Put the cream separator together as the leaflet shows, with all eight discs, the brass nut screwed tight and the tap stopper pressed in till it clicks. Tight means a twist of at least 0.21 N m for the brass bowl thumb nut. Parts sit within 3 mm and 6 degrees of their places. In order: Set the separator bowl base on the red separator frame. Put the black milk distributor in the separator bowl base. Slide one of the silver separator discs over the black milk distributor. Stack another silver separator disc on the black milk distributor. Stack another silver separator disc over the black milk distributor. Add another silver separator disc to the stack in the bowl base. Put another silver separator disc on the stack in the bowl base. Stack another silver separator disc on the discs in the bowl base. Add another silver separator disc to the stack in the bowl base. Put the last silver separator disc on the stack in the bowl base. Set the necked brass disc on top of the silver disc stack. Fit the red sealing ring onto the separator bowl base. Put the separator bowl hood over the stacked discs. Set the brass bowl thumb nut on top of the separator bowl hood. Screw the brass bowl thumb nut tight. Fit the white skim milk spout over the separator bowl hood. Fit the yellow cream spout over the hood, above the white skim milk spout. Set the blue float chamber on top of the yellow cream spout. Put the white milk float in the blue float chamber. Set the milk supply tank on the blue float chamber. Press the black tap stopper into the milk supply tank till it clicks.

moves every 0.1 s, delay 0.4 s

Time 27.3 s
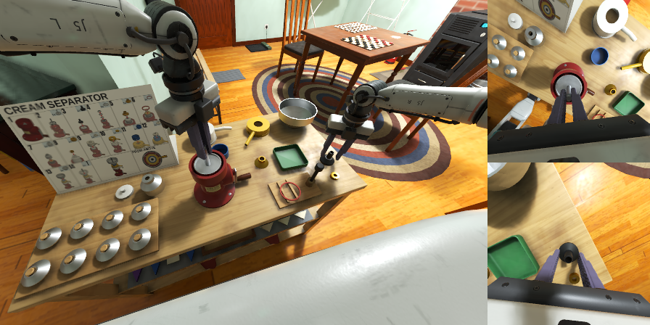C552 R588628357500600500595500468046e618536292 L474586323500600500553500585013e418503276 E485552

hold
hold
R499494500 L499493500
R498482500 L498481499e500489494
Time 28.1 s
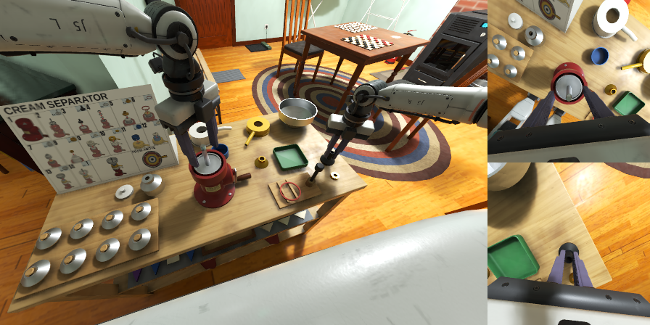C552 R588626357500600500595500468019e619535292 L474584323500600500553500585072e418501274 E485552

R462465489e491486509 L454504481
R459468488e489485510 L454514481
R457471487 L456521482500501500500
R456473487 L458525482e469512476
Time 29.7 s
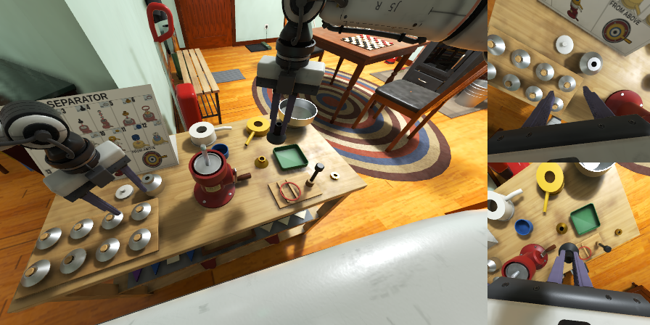C552 R519576337501600500595499468019e586511310 L419613300500600500556500583072e376520245 E485552

R450489485
R451491486
R458496488
R469502491
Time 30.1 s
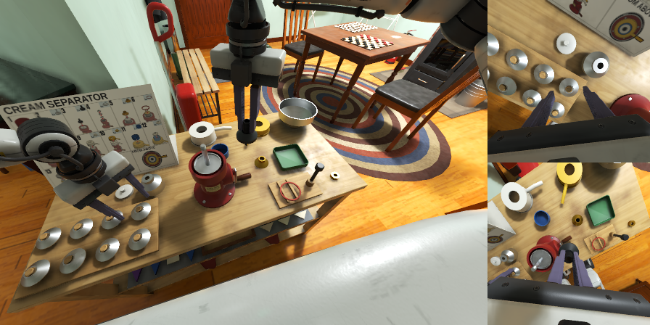C552 R500570331501600500595499467019e572507313 L418617300500600500555500583072e375521245 E485552

R481504494
R492502498
hold
hold
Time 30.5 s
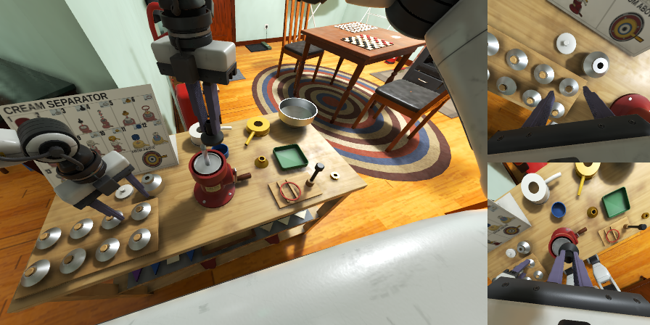C552 R479566325501600500595499467019e552504312 L418617300500600500555500583072e376521245 E485552

hold
R500506500 L500513501
R501513499 L500525501
R501520500 L500527500
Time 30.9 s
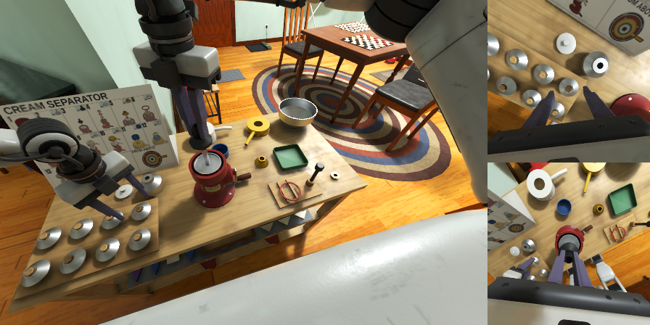C552 R474567324500600501595500468019e548505312 L418617300500600500555500583072e376521245 E485552

R500524500 L500522500
R500526500 L500513500
R500527500
R500526500
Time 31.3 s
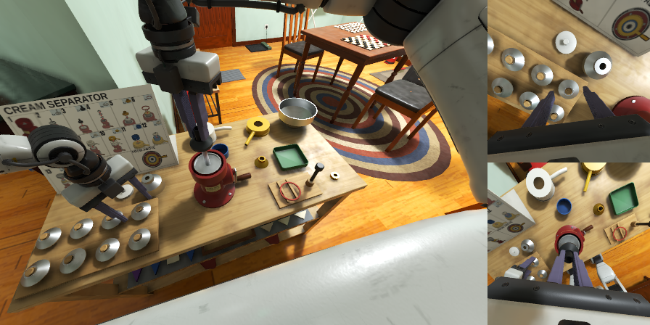C552 R474570323500600501595500468019e548506312 L418623300500600500555500583072e376524247 E485552

R500524500
R501518500
R500512500e500503501
R500506500e499500500
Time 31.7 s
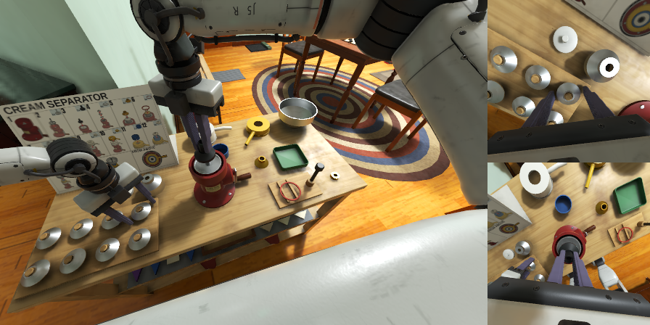C552 R474582324501600501595500468019e548511314 L418629300500600500555500583072e376527248 E485552

Re499500500
hold
hold
R500501500500500500531 L500500500500501500482
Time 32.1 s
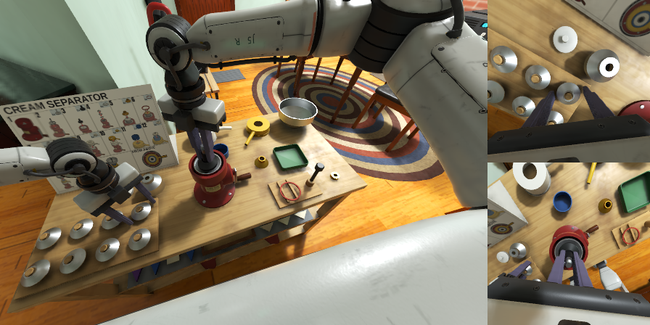C552 R474590324500600501595500467019e548515315 L418629300500600500555500583072e376527248 E485552

hold
hold
hold
hold
hold
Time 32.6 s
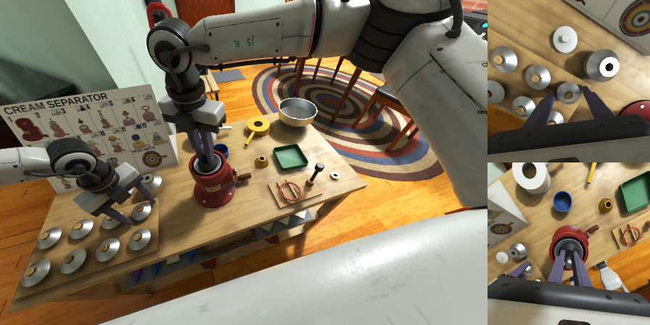C552 R474590324500600501595500467019e548515315 L418629300500600500556500583072e376527248 E485552

hold
L500500500500500500496
R500493500 L500494500
R501480500 L500483500
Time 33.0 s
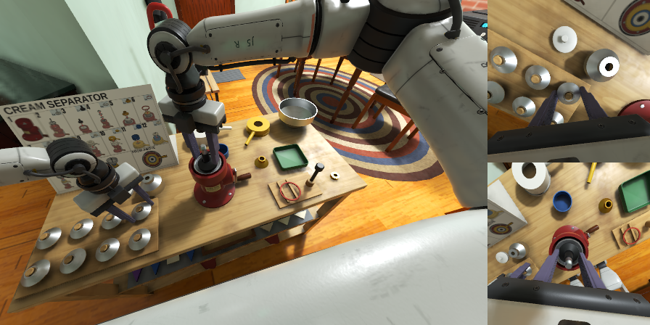C552 R474591324501600501595500467050e548515315 L418629300500600500556500583057e376527248 E485552

R504466502 L503470501
R507456505 L509459504
R514457510 L516455506e507477503
R524466515 L523456509
R533482521e527493499 L529458512
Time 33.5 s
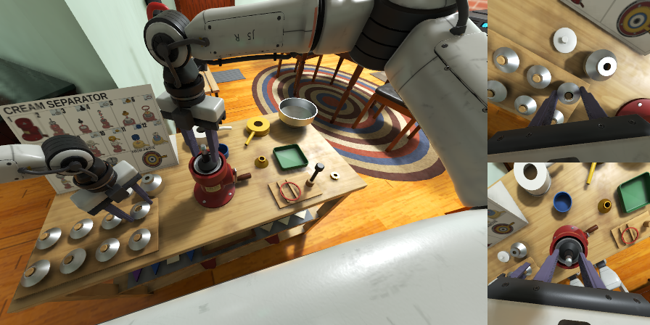C552 R474585324501600501595500468050e549511314 L418624300500600500556500583057e376524246 E485552

R538501524e532501501 L532460514
R540517525e533510503 L534463515500499500500
R538527524e531515504 L536465515
R535532522 L537466516
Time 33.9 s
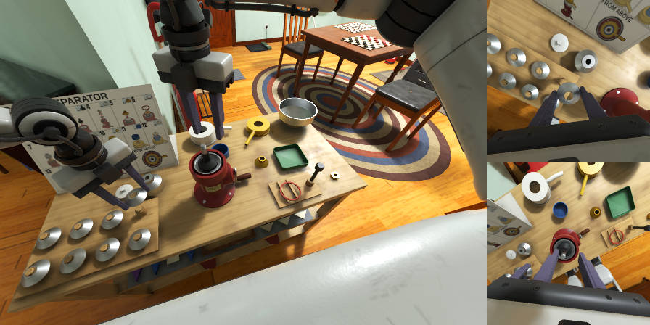C552 R481569328500600501595500468050e554506313 L425606303500600501556499583057e379516248 E485552

R532535520 L538468516
R531538519 L540471517
R529540519500500500500 L541473518
R527541518 L542477518e538489520
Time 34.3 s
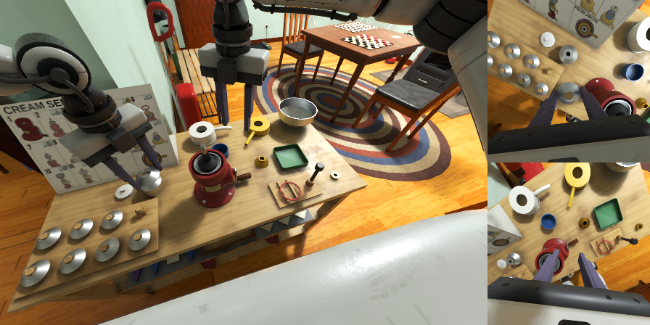C552 R498574339500600500595500468050e569510314 L440589309500600500555500583057e388507257 E485552

R526542517 L542483518e539492519
R524543515 L535494515e532498516
R521544513 L523507510
R516539510 L512511505
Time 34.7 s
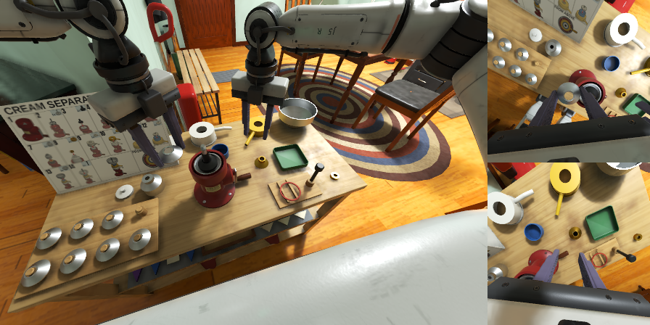C552 R512591347500600500595500468050e579519315 L458576317500600500555500583057e402502266 E485552

R510532507 L504507502
R505521503
L500500500
R500501500
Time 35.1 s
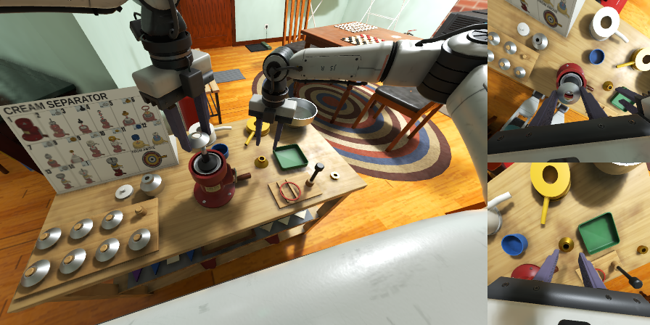C552 R522610354500600500595500468050e584528315 L473573323500600500555500583057e416500273 E485552

hold
hold
L500505500
L500512500
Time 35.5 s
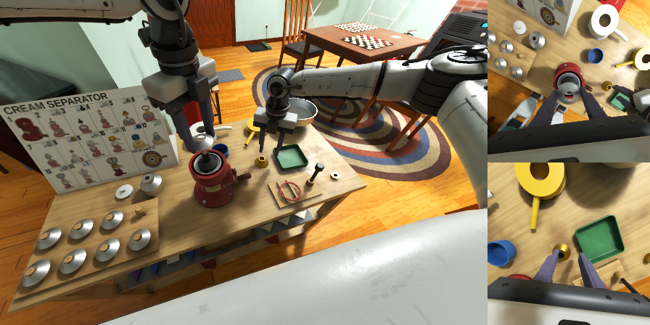C552 R525620356500600500595500468050e585533315 L474575323500600500555500583057e417501274 E485552

L499518500
L499522500
L500524500
L500525500
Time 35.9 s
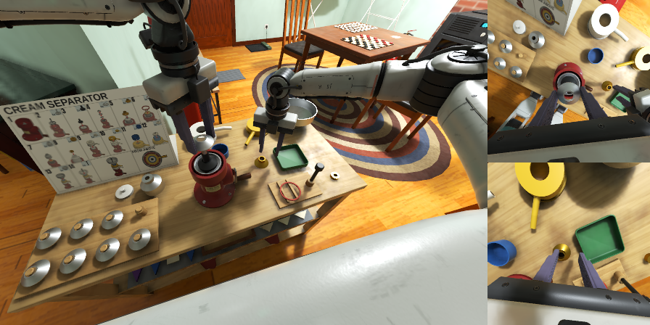C552 R525620356500600500595500468050e585533315 L474577323500600500555500583057e417502275 E485552

L500523500
L500521500
L500516500
L500511500
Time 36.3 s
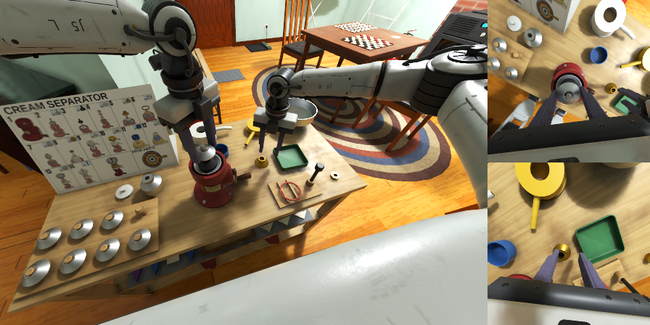C552 R525620356500600500595500468050e585533315 L474586323500600500555500583057e416506276 E485552

L500506500
hold
hold
L500501500500500500516
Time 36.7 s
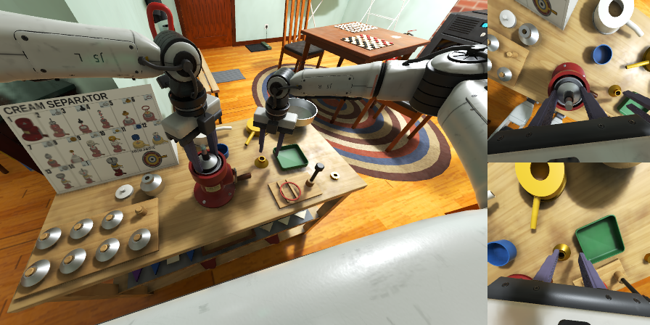C552 R525620356500600500595500468050e585533315 L474595323500600500555500583057e416510278 E485552

hold
hold
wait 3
L500499499
L500488499e500491496
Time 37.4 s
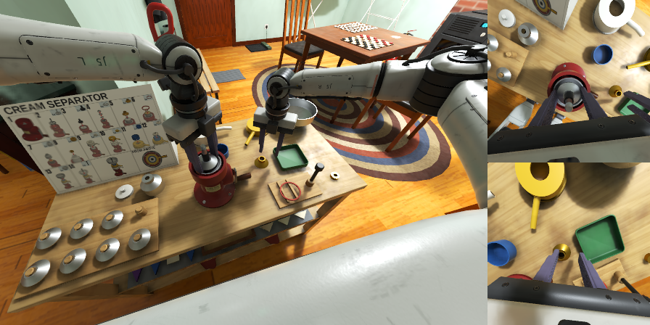C552 R525620356500600500595500468050e585533315 L474595324500600501555500583072e416510278 E485552

Re499496500 L500474499e500485494
L496462497e496482490
L491456493e491480486
L483459484e482480481
L474469475e472483476
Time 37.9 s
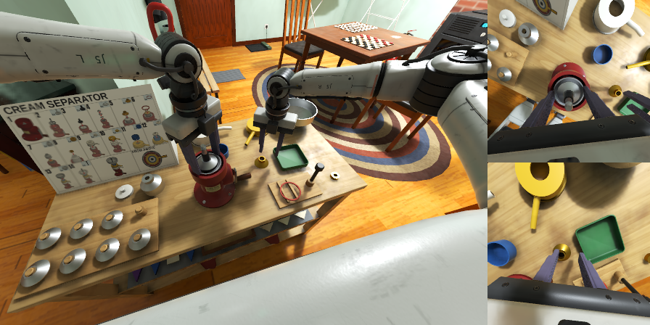C552 R525620356500600500595500468050e585532315 L474591323500600500555500583073e416507277 E485552

L467485469e465490472
L463501466499500500500
L462514467
L463522468
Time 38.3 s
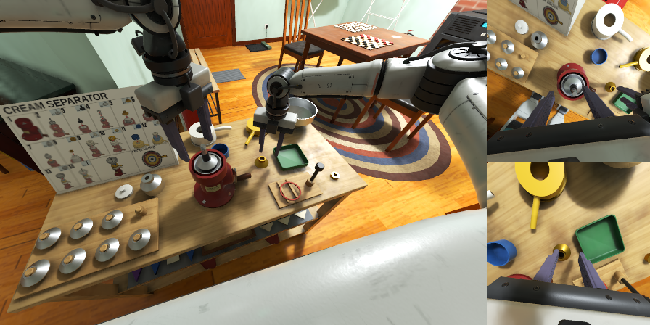C552 R525620356500600500595500468050e585532315 L468574318500600501555499583073e408499268 E485552

L466528469
L468531470e472515474
L470534472e475517475
L472536475e477519476
